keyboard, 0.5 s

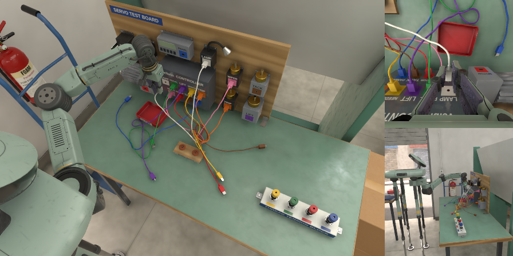R -208 857 799, 4 100 8, -89 0 45, 13. Base. Camera 1008, -5 83 56, 100 6 0

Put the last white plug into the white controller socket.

> d7 w14 q1 x13
